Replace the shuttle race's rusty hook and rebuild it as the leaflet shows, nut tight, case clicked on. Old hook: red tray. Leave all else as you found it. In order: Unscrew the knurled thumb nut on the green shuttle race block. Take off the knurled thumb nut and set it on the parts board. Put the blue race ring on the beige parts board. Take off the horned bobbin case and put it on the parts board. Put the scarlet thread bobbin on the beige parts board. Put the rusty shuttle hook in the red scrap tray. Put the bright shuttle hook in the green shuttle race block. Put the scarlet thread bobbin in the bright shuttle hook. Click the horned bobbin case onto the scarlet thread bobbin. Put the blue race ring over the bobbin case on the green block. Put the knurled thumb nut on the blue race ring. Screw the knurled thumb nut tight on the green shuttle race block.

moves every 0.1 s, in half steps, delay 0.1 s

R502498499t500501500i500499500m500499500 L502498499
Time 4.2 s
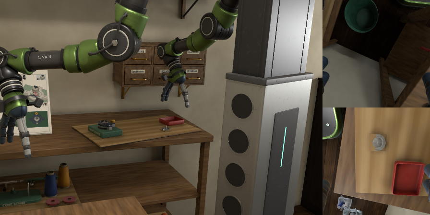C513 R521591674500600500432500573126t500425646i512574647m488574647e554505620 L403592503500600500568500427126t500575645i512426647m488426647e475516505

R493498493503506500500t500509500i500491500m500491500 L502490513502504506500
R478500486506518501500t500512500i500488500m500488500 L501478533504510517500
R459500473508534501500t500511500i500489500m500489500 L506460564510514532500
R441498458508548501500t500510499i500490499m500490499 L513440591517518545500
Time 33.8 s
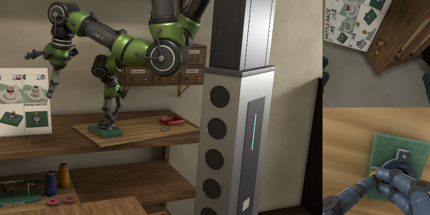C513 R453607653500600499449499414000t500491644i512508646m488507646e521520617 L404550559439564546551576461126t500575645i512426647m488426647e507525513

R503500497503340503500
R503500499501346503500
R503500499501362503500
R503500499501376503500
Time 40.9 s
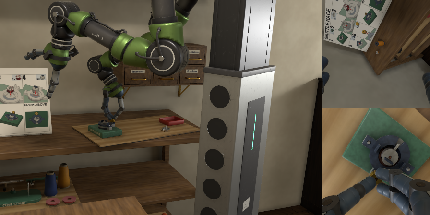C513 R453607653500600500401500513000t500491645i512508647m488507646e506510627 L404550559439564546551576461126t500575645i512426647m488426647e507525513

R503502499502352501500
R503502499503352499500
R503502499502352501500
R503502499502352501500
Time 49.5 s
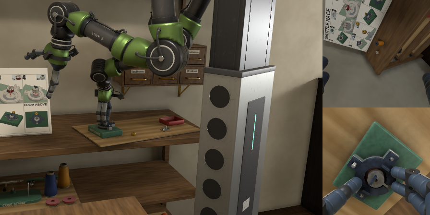C513 R445610647500600500481500402040t500471646i512529647m488529647e519519614 L404550559439564546551577461126t500575645i512426647m488426647e507525513

Rt500509497i500492498m500493498
hold
R503498499t500511497i500491498m500492498
R503496499
R503494499t500513497i500489498m500490498
R502488501
R502484501t500514496i500488497m500489497
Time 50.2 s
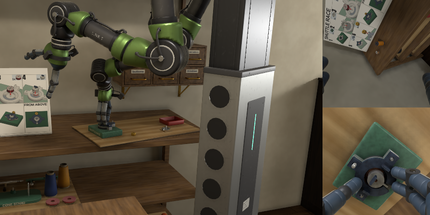C513 R445610647500600499481500402040t500471645i512529647m488529647e519519614 L404550559439564546551576461126t500575645i512426647m488426647e507525513

R502478501
R502472501t500515496i500486497m500487497
R502472501
hold
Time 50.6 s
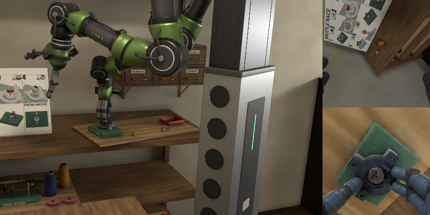C513 R445607647500600500481500402040t500472645i512529647m488529647e521520614 L404550559439564546551576461126t500575645i512426647m488426647e507525513

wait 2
R503498499
hold
R504496500
R517484510
R536472523
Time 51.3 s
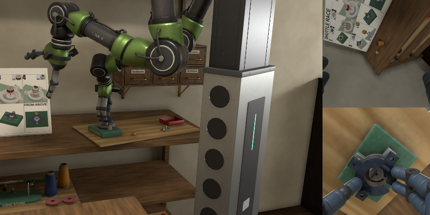C513 R445605647500600500481500402040t500472645i512529647m488529647e522520614 L404550559439564546551576461126t500575645i512426647m488426647e507525513

R564478544
R587496561
R601528569
R598552566
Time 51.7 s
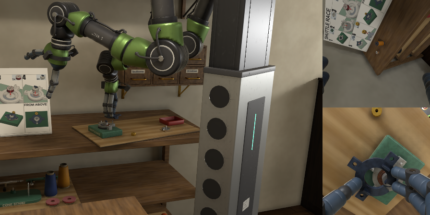C513 R453602653500600499481499402040t500472645i512529647m488529647e530523614 L404550559439564546551576461126t500575645i512426647m488426647e507525513

R579570553502500501500
R557574539
R534566522
R517552510
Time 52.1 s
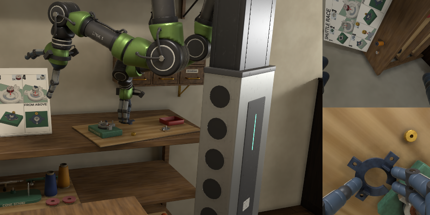C513 R467612662500600499481499402040t500472645i512529647m488529647e538525615 L404550559439564546551577461126t500575645i512426647m488426647e507525513

R507534503
R504520500
hold
R503502499
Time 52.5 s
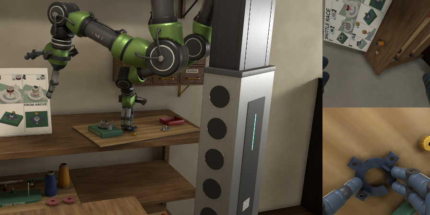C513 R469619664500600500481500402040t500472645i512529647m488529647e536525616 L404550559439564546551576461126t500575645i512426647m488426647e507525513

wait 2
Rt500514496i500488496m500489497
Rt500506498i500494498m500495498
R502494501t500498500i500501499m500502500
R503492499t500494501i500504500m500504500
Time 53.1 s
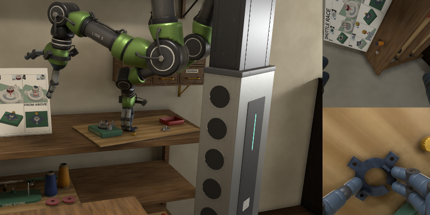C513 R469620664500600500481500402040t500471645i512529647m488529647e536525616 L404550559439564546551576461126t500575645i512426647m488426647e507525513

R503486499t500494501i500505500m500505500
R503486499i500504500
R501488498m500502500
hold
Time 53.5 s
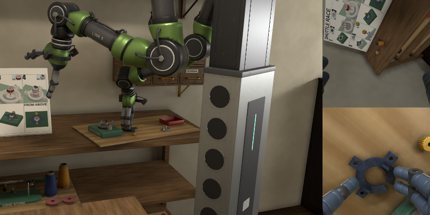C513 R469618664500600500481500402050t500466646i512533647m488533646e537525615 L404550559439564546551576461126t500575645i512426647m488426647e507525513

hold
hold
R499486497500532500500t500505500i500496500m500496500
R495474496500566500500t500512500i500488500m500488500
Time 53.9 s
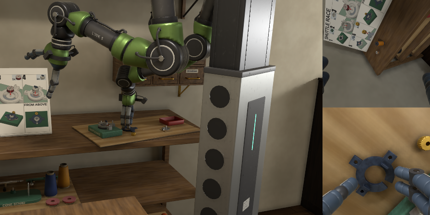C513 R469618664500600500481500402051t500465646i512533647m488533646e537525615 L404550559439564546551576461126t500575645i512426647m488426647e507525513

R487458490500604500500t500512500
R481448485500626500500t500502499i500499500m500499500
R472444479500638500500t500507498i500495499m500495499
R465444476498644499500t500502500i500499500m500499500
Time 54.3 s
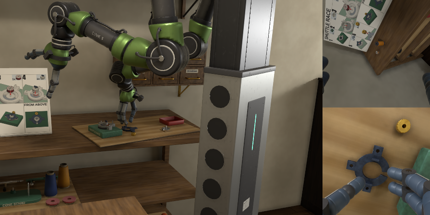C513 R467612663499600500438499421031t500476646i512524647m488524646e531523618 L404550559439564546551577461126t500575645i512426647m488426647e507525513

R460450471496644505500t500509498i500493499m500493499
R457456468494646513500t500512497i500491498m500491498
R456464465497646516500t500501500i500499500m500499500
R454472462499646513500t500503499i500496499m500497499
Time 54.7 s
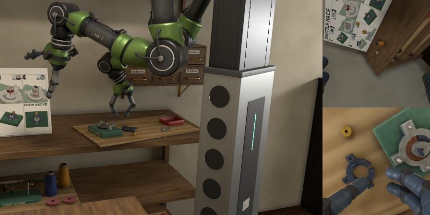C513 R461605658496600501401496490019t500483644i512519646m488519646e520519623 L404550559439564546551576461126t500575645i512426647m488426647e507525513

R447484461494646499500t500493502i500503501m500503501
R445494460486646487500t500495502
R448506464483648488500i500502501m500502501
R456514467486644492500m500501501
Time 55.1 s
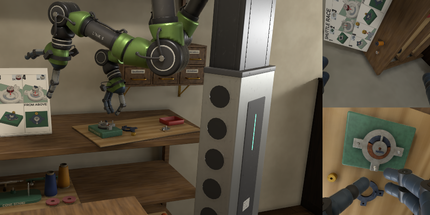C513 R453602652495600504425493566021t500481645i512519646m488519646e516516626 L404550559439564546551577461126t500575645i512426647m488426647e507525513

R468520473493630497500
R479520479496608500500
R490514487497570503500
R496506494498538504500
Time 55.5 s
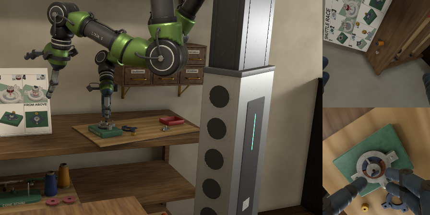C513 R446605648501600501489499599024t500479646i512520646m488520647e515515628 L404550559439564546551576461126t500575645i512426647m488426647e507525513

hold
hold
hold
hold
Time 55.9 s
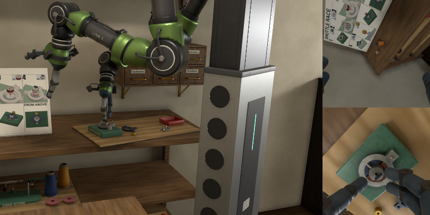C513 R446605647500600500505500600024t500479646i512520646m488520647e517516628 L404550559439564546551577461126t500575645i512426647m488426647e507525513

R500510500
R500518500500502500500
R500522500
R500516500
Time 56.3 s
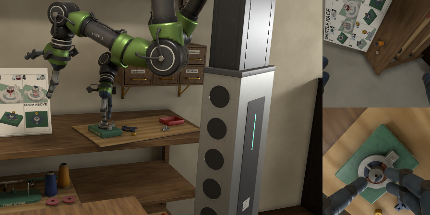C513 R445607647500600500506500600024t500479646i512520646m488520647e516516628 L404550559439564546551577461126t500575645i512426647m488426647e507525513

R501510498
hold
hold
hold
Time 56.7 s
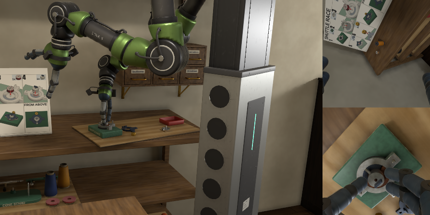C513 R445609647500600500506500600024t500479646i512520646m488520647e515515629 L404550559439564546551576461126t500575645i512426647m488426647e507525513

Rt500505500i500496500m500496500
Rm500495500
Rt500505500i500496500m500495500
Rt500505500i500496500m500495500
Rt500505500i500496500m500495500
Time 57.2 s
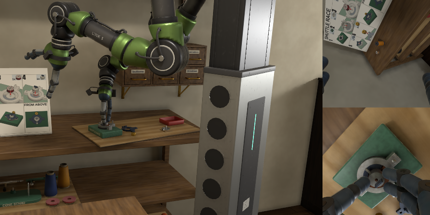C513 R445609647500600500506500600016t500483646i512517646m488516647e515515629 L404550559439564546551576461126t500575645i512426647m488426647e507525513

Rt500506500i500496500m500495500
Rt500506500i500496500m500495500
Rt500506499i500496500m500499499
Rt500507499i500495500m500499499
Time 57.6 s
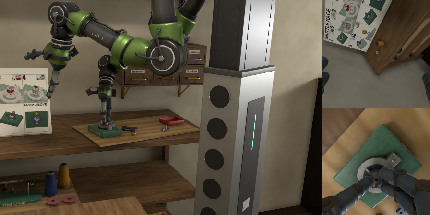C513 R445609647500600500506500600007t500488646i512512646m488513647e515515629 L404550559439564546551577461126t500575645i512426647m488426647e507525513

Rt500502499i500495500
Rt500504498i500498499m500495499
Rt500510495i500494497m500491497
Rt500515493i500490495m500487495
R502500501t500517492i500489495m500486495
R502498501
R502496501
R502492501
R502486501
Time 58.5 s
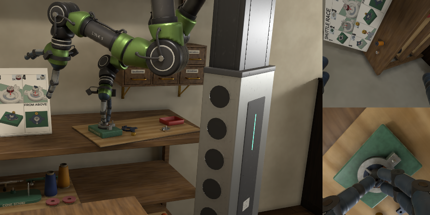C513 R445609647500600500506500600005t500489646i512510647m488512647e515515629 L404550559439564546551576461126t500575645i512426647m488426647e507525513

R502480501
R504478500
R505480498
hold
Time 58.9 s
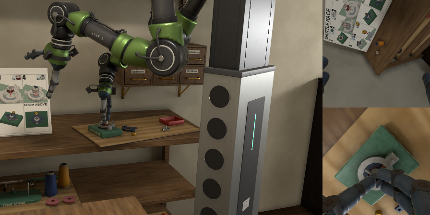C513 R445606647500600500506500600004t500490646i512510647m488513648e516516628 L404550559439564546551576461126t500575645i512426647m488426647e507525513

R501492498t500511495i500493497m500489496
R500496500
hold
hold
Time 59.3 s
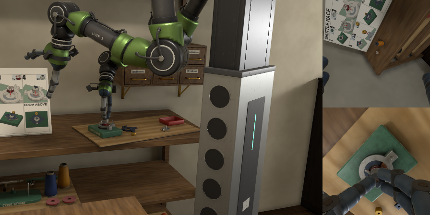C513 R445605647500600500506500600004t500490646i512510647m488513648e517516628 L404550559439564546551576461126t500575645i512426647m488426647e507525513

hold
R520482500
R540470503
R577468504
